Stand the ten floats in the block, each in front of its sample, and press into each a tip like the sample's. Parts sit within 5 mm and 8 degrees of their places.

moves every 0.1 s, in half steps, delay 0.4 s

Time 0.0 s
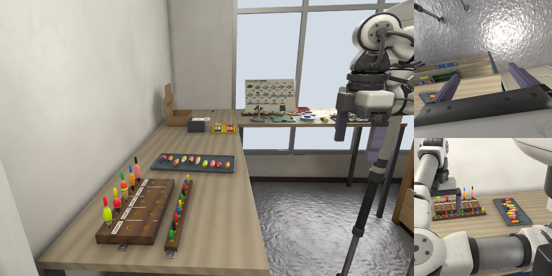C519 R580550373500600500500500400110e662523353

hold
B504498500
B513494500
B526488500
B539482500
B549477499
B556474499
B559473499
B558473500
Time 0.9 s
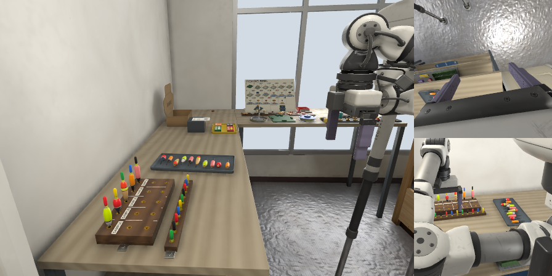C519 R571549377500600500500500400110e653524357

B554475500
B546478500
B537483500
B524489500
B511495500
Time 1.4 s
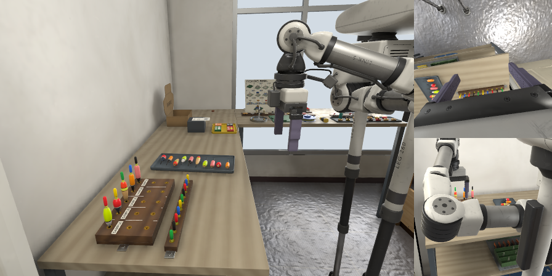C519 R542550391500600500499500400110e624523371

hold
hold
hold
hold
hold
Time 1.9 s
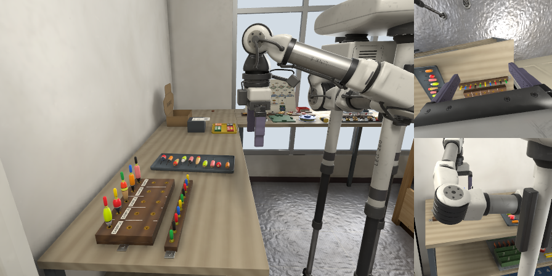C519 R531550396500600500499500400110e613523377

hold
E501501
E508514
E521534
E530551
E529548
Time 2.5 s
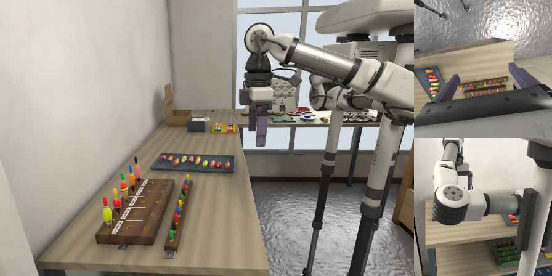C519 R531550396500600500499500400110e613523377

hold
hold
hold
hold
hold
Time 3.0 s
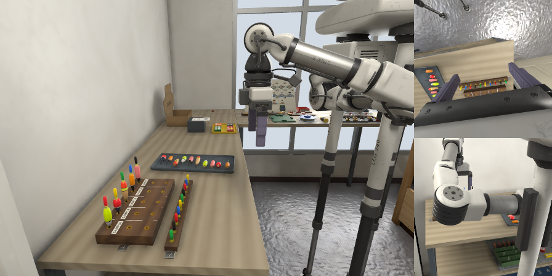C519 R531550396500600500499500400110e613523377

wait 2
R495502507e498488502
R486504520500498500500e493476503
R468508543500496502500e484444509
R452512563498492502460e465432512
R444516577495488503460e445448511
R441518583495484505460e429470510
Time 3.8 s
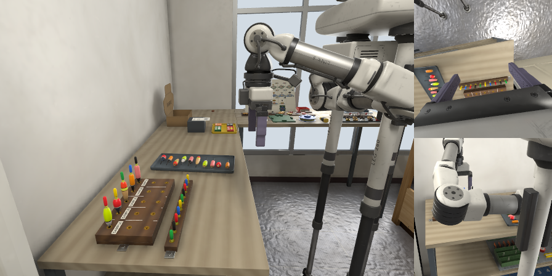C519 R531550397500600500499500400110e613523377

R439520583495478507500
R439518581495472507460
R439520583492468509460
R439522583492464511460
R439524583492462513460
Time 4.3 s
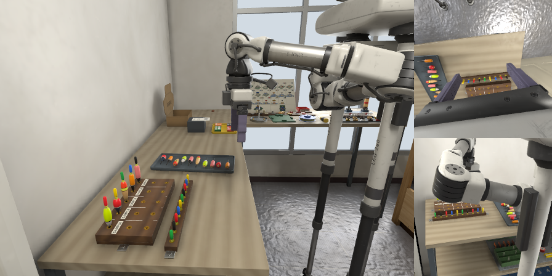C519 R520553413498600497508497400094e602511379

R441524583490462512460
R441526583490462510466e395506543
R439528583490460510500e392518548
R437532582492460511500e396512559
R439532583490462512500e402498572
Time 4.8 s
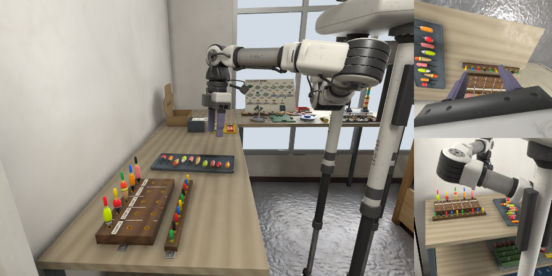C519 R503559436491599487539492408052e575503388

R441532583490462512500
R441534581490460512500
R439538581490460512500
R439540583490462510500
R439542583490462510500
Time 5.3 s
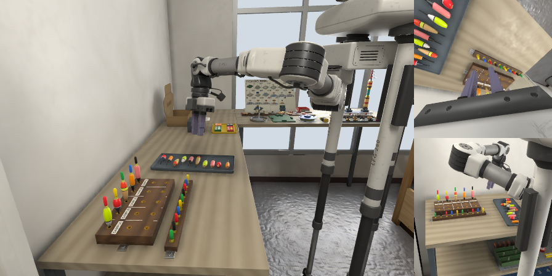C519 R487567457489596475569489428025e549505405

R441542583490462512500e431524614
R441544581492462513500e441528616
R439544583492464511500
R439548581492468509500
R439550583492472509500
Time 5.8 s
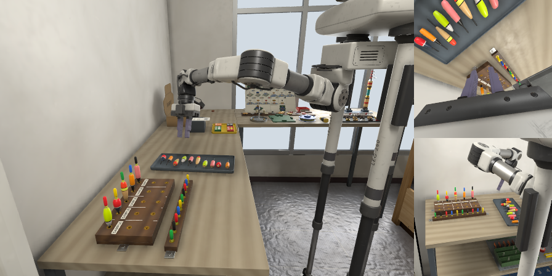C519 R472577478491592462590491457025e529510432

R439552583494476509500
R439554581497482508500
R450554566497488504500
R463550548498494502500
R479536525500498502500
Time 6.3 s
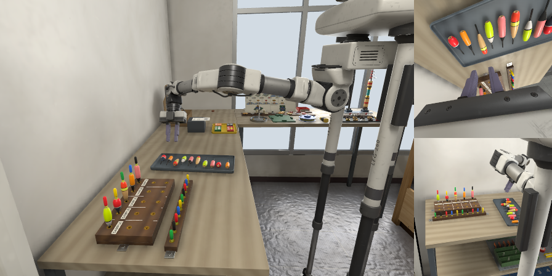C519 R458587497495589454599497483025e520519458

R490520508
hold
R498502500
hold
hold
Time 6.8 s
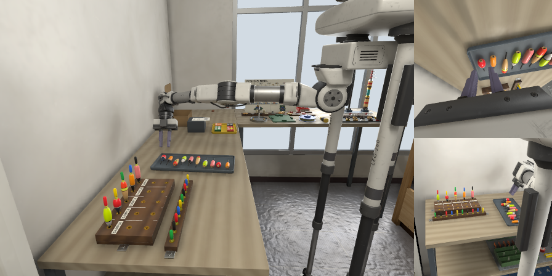C519 R448600513498587451600499494025e521534488

hold
R501508496
R499514494500502500500
R498518489500504500500
R498518489500504500500
R500522488
R500526488500502500500
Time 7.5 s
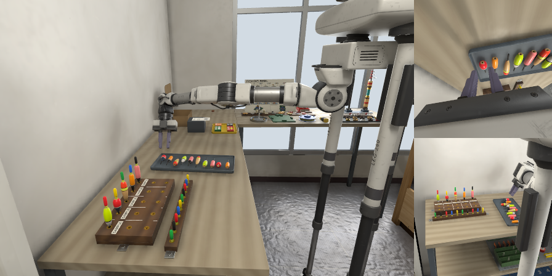C519 R447601512497588452600500494025e521535488

R499530484
R497530481
R498524486
R499514494
R500506498
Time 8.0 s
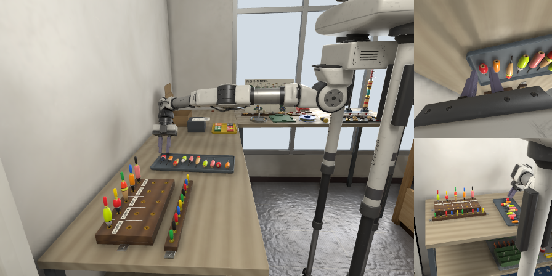C519 R447607509496587452600500491025e520538484

hold
R500500500500500500491
hold
hold
hold
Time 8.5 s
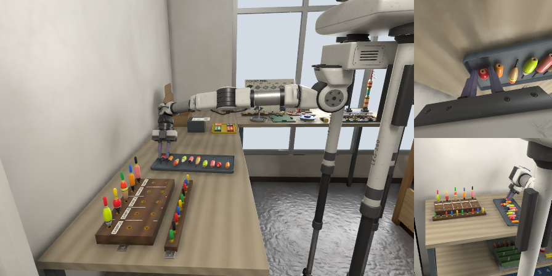C519 R446611507496588452600500491025e520539483

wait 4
R500492500
R500480498
R500458488504498503500
R501444474510494504500
R499440447519490505500
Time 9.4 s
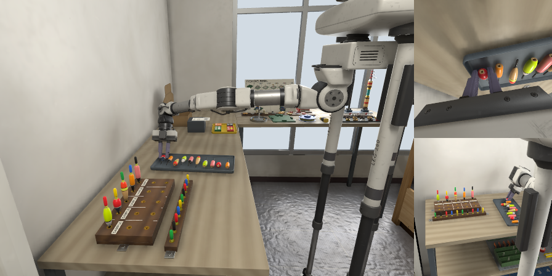C519 R446611507496588452600500491021e520539483

R501448425527486509500
R500458407532482512500
R501464401536482512500
R502470399536482512500
R502472399536482512500
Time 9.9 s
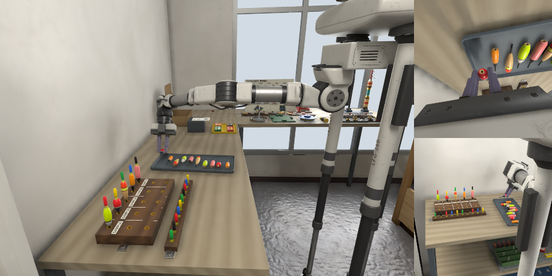C519 R446600500494591460600504495021e518528463

R499474400536480512500
R499476400536482512500
R499480400534482512500
R500482398534482512500
R500486398534482512500
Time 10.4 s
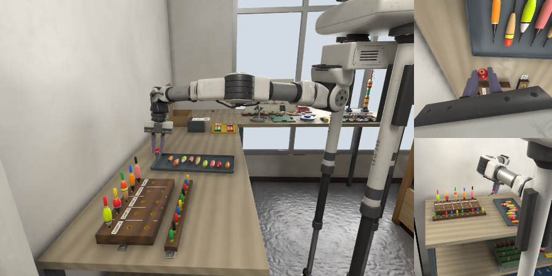C519 R446591474488599488598514514021e528523426

R500490398536482512500
R499492400536482512500
R499494400536482512500
R500496398534482514500
R500500398534482514500
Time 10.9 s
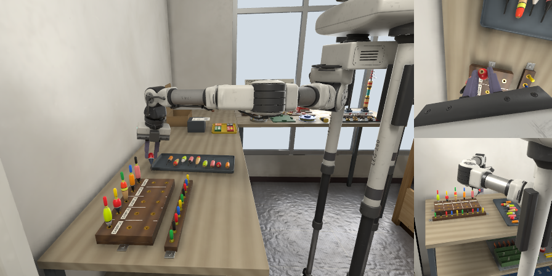C519 R446586451478597513593517533021e541527406

R502502399534482512500
R502506399534482512500
R499508400534480512500
R498510406534482512500
R499514423530484511500
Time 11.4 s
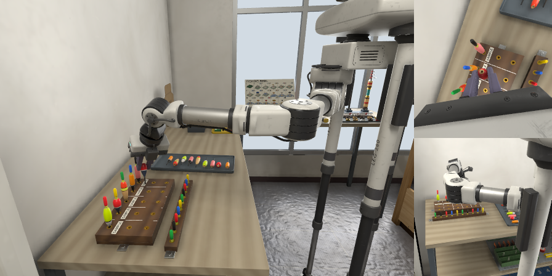C519 R446585425463585538584513552021e557539392

R500516443527486511500
R499514469517490507500
R500508488508496503500
hold
hold
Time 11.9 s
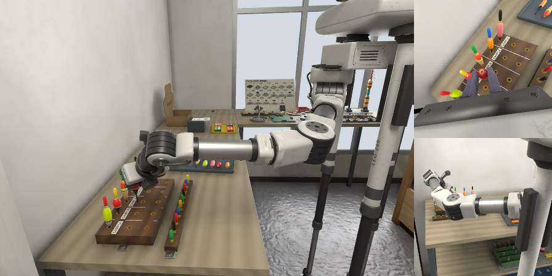C519 R446587402449566554574503567021e564552389

R500500500500500500500
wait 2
R502506500498500502500
R504512501495500503500
R504518501
R502518500498500502500
R502518498
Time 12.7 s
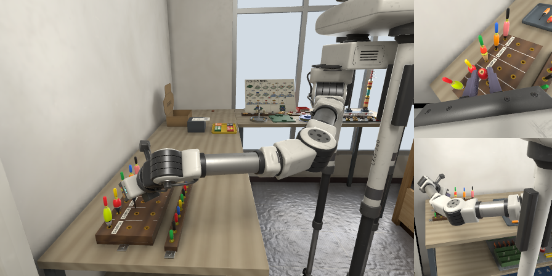C519 R446589397444560557571500570021e565556390

R502520500
R500522500
R500524500
R500518500
R500512500
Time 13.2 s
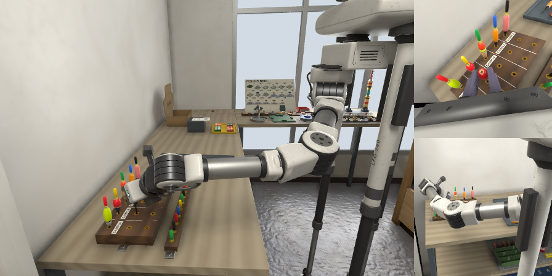C519 R446593397443561555571503570021e567558389

R500506500
hold
hold
hold
R500500500500500502512
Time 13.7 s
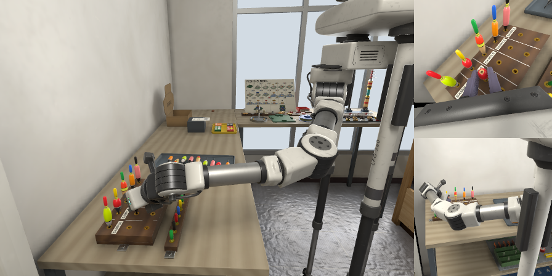C519 R447598397443561555571503570020e567561390

hold
R500500500500500500500
hold
hold
hold
R500496498
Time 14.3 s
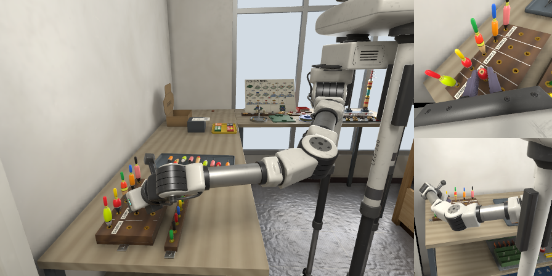C519 R447598397442560555571504570020e567561390

R502490498
R505472497501494494500
R506452499504486487500
R509442506508476477500
R511450518511468470500
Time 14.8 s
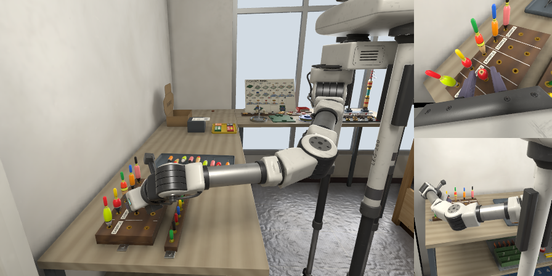C519 R447597397443560555571504570032e567560390

R510464534514464464492
R509480550515462462500
R510490569515462462500
R512492581515460462500
R512490592515460462500
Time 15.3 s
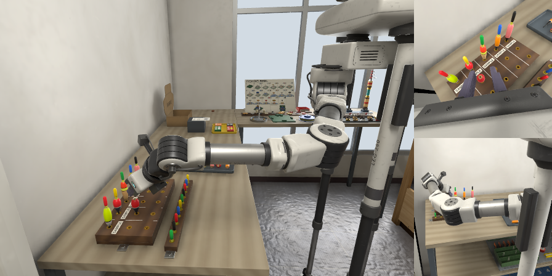C519 R449586399444567548556488582032e570552386

R514490596515460462500
R515490600515462462500
R515490600515460462500
R513490602517460462500
R513490602517460462500
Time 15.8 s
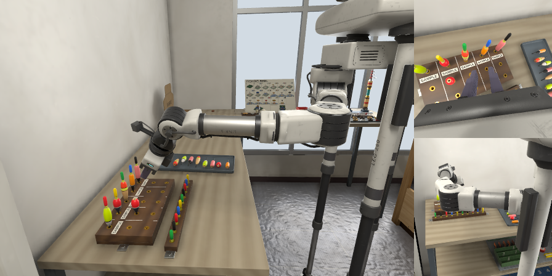C519 R452583421455580539513463592024e568535386

R515490602515462460500
R515488602515462460500
R515488602515460462500
R515490600515460462500
R515490600515462462500
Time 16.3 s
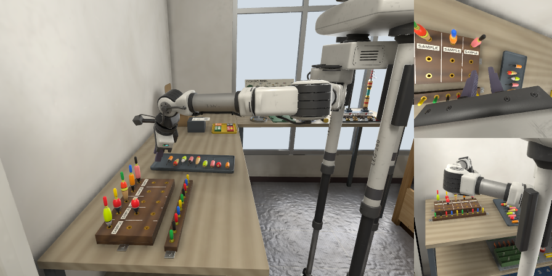C519 R456581447470588537468454583024e557522393

R511490597515462462500
R511490589515460462500
R511494579515460462500
R509502565515460462500
R507518550515462462500
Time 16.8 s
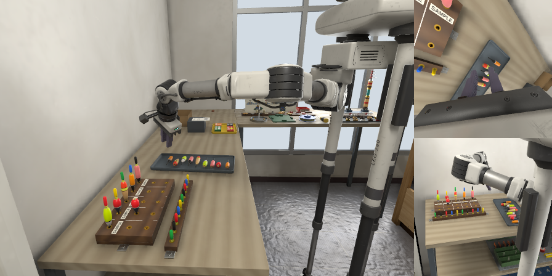C519 R460578473487590541428463559024e545516404

R506540534512462464500
R504562521512464464500
R500576512511470471500
R499586504507482483500
R500580500503492492500
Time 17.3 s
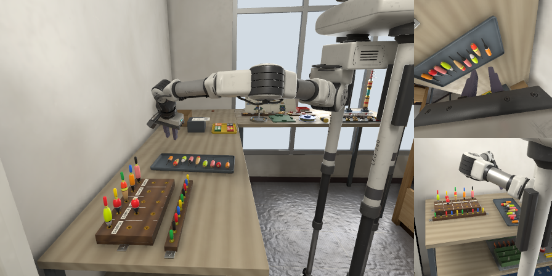C519 R462579487501587549406484530024e539517412

R500564500
R500544500
R500526500500500500500
hold
R500504500
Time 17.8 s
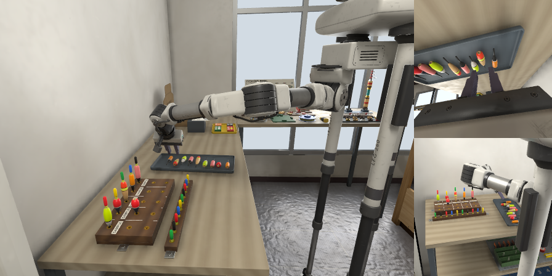C519 R462600489507583555401500511024e535530414

hold
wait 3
R499508504
R500520510
R503532519
R502536523
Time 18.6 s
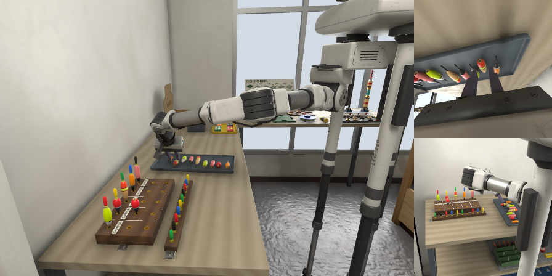C519 R462604490507583555401500511024e534532414

R503528519
R500516510
R499506504
hold
hold
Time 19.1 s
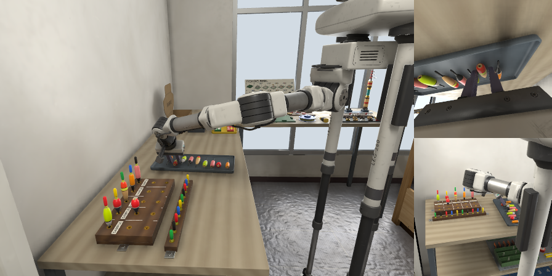C519 R463610493507583555401501511024e533535416

R500500498500500500489
hold
hold
hold
hold
hold
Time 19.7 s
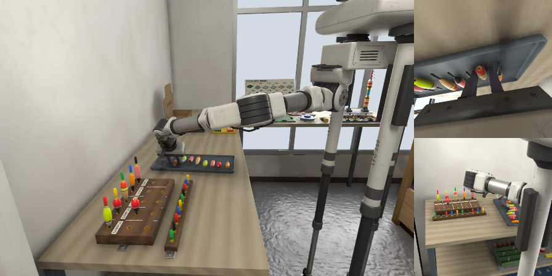C519 R463611494507583555401500511024e533536417

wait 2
R500492500
R500480500498500502500
R501462496491502503500
R500450490485506505500e499450504
R496452477474508510500e501440506
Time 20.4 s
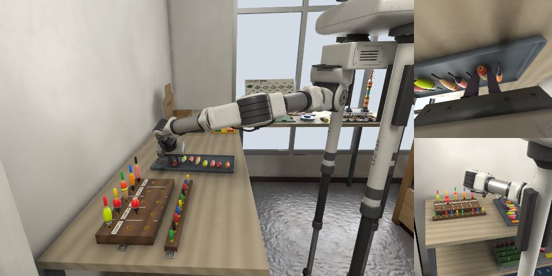C519 R463611494507583555401501511017e533536417

R493466460467510513500
R490478441463512514500
R487482423463512514500
R483482410463512516500
R485482402461512515500
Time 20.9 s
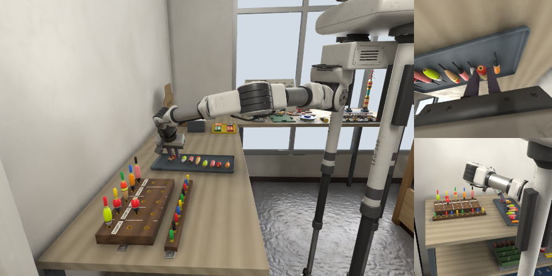C519 R462602492505589546401498514017e533527417

R483480402461512513500
R483480400461512513500
R483480400463510514500e519476487
R483480400463510516500e521494475
R483480400463512516500e519504473
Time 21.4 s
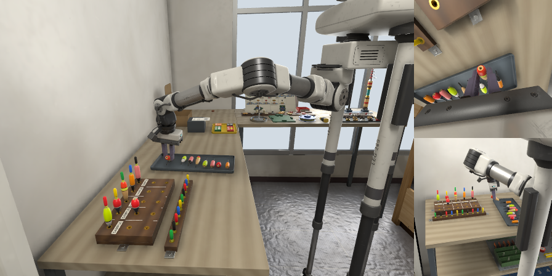C519 R458597469494599512404491528017e536510418

R483480400461512513500e521506471
R483480400461512513500e519504475
R483480402463512514500e519508473
R482482404463512516500e520500477
R484482408463510516500e518502479
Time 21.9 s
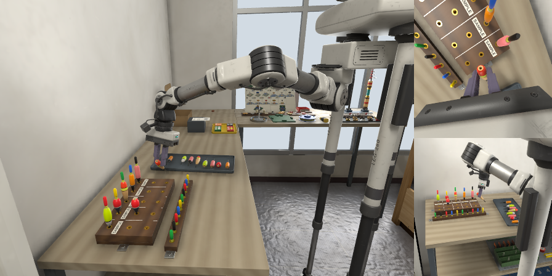C519 R454592446482597484409490539017e540507415

R488484421461510515500e515504482
R491490435463510514500e510506488
R491500456463512514500e500504498
R495506473465510514500e496510499
R498508489476508510500e494520497
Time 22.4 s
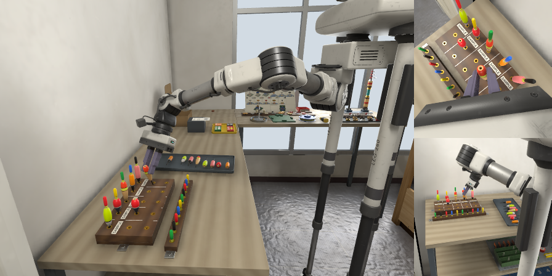C519 R450587421467583456415493551017e544508408

R499506496487504506500e497524493
hold
hold
hold
hold
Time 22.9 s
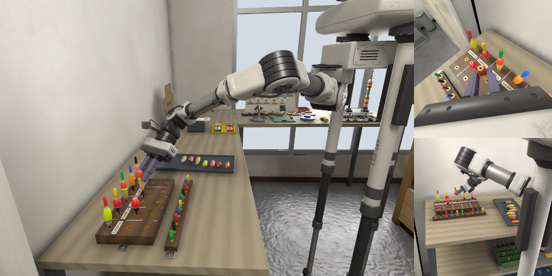C519 R448586411453563438420500560017e545510406

hold
R500506500
R500512502
R500516502502500500500
R500516500
R500518498
R500522500
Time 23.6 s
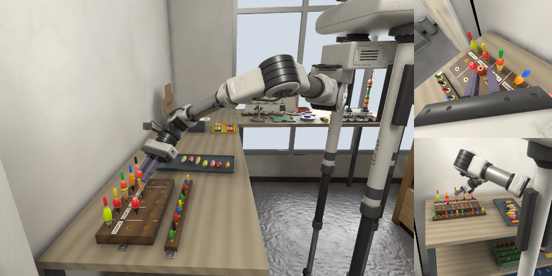C519 R448587411452561437420500560017e545512406

R500524500
R500522500
R500518500
R500512502
R500506500
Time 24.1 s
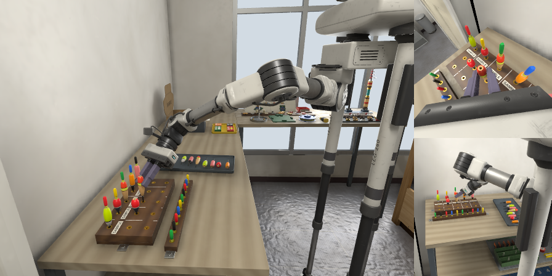C519 R448592411452561437420500560018e544516406

hold
hold
hold
R500500500500500500512
hold
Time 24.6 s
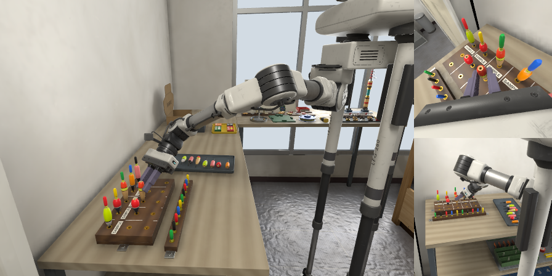C519 R448596411452561437420500560018e543518406

hold
hold
hold
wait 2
R503496507
R510492514498502498500
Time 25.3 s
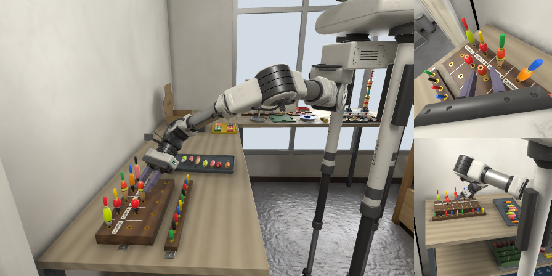C519 R448596411452561437420500560030e544518406

R519484528496512489500
R524482537492524478500
R522486536487532469500
R516494533486538465491
R512502537484540463500e501482506
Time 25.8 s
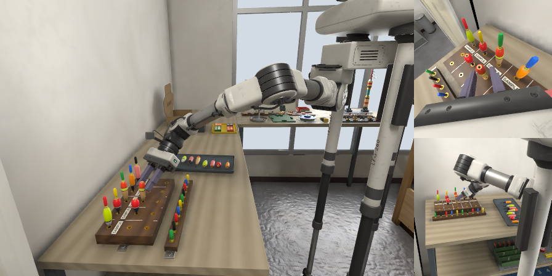C519 R450594414452562438422503563030e544516406

R513504543485540461500e497500504
R517506556484538463500e493508505
R521506567486538463500e487500514
R523508579486540463500
R524508585484540463500
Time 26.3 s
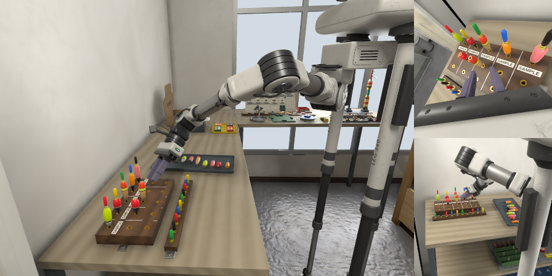C519 R454593423453569445451532581022e545510407

R528510592484538463500
R530510597484538463500e467514535
R529508599487538461500e465522537
R529510599487538461500
R527510598484540463500
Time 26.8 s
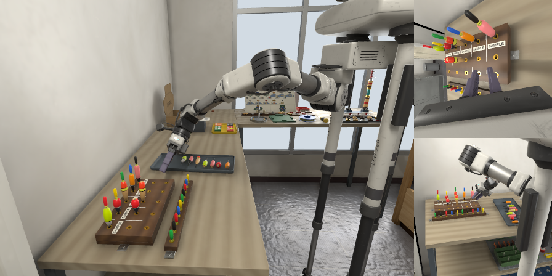C519 R459594441458575450490551585021e541509412

R529510599484540463500
R530510597484540463500
R530508597486538463500
R528508594486538463500
R527508590484538463500
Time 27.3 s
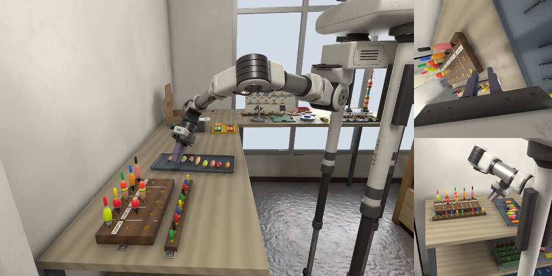C519 R468597469468582452541558571021e530511428

R524508581484540463500
R522508573484540463500
R518506560486540463500
R516504549486538463500e489506561
R512504537484538463500e493506554
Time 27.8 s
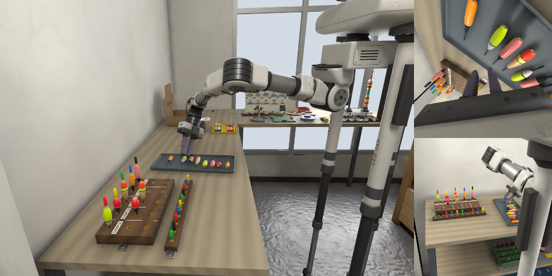C519 R475599492479583449578546542021e523514447

R507506528484540463500e494510548
R505516515484538463500
R503520509485536467500
R502516502490526476500
R500510500494516487500
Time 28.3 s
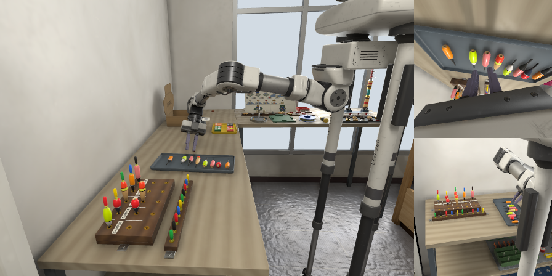C519 R479600503487582444597522510021e520516459

R500506500499506494500
hold
R500500500500500500500
hold
hold
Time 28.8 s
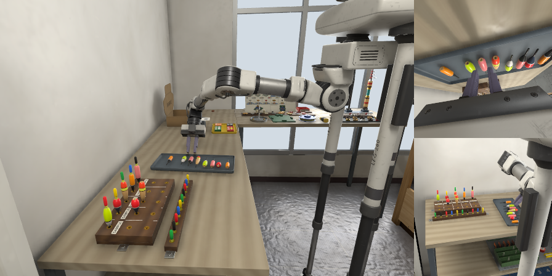C519 R479604505491579439599500485021e519520466

hold
R499508494500498500500
R501518484
R500528476500498500500
R498532475
R497526481
R498516487
hold
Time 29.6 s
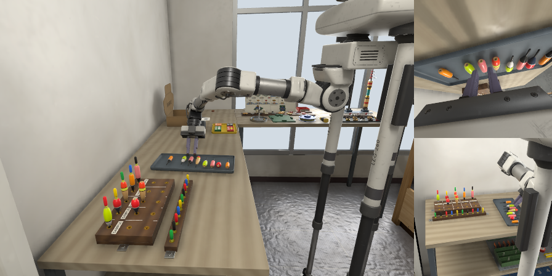C519 R479605503492579439599500486021e519521465

hold
hold
R500500502500500500492
hold
R500500500
